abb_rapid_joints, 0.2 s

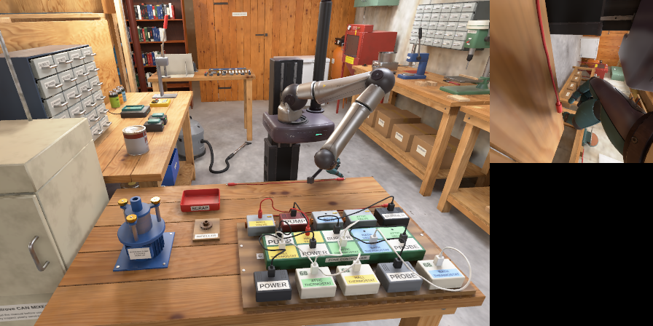R joints -48 73 -41 122 -105 -95 -83, 231 171 36, -7 76 -64, -100 -9 0, 10, tips 15 29 124, 15 65 125, 7 44 74, -10 40 66, -21 39 59. Torso joints 773. Base. Camera 1284 -422 670, -88 14 -45, 16 99 -1
MoveAbsJ [-47.6,73.3,-41.4,121.6,-104.9,-94.6,-83.2], vmax, fine, tool0;
g_MoveTo 10.5;
Set_thumb [14.9,28.9,124.4];
Set_index [15.4,65.3,125.5];
Set_middle [6.6,43.6,74.1];
Set_ring [-9.7,40.0,66.1];
Set_little [-21.5,39.4,59.2];
Set_torso [772.7];
Set_base [0.0,0.0,0.0];

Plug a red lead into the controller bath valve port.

MoveAbsJ [-46.5,76.2,-39.4,119.7,-103.3,-93.3,-83.9], vmax, fine, tool0;
g_MoveTo 10.4;
Set_thumb [15.3,29.1,124.5];
Set_index [15.3,64.8,125.2];
Set_middle [6.6,43.6,74.3];
Set_ring [-9.8,39.9,66.1];
Set_little [-21.2,39.3,58.6];
Set_base [0.1,-0.1,0.0];
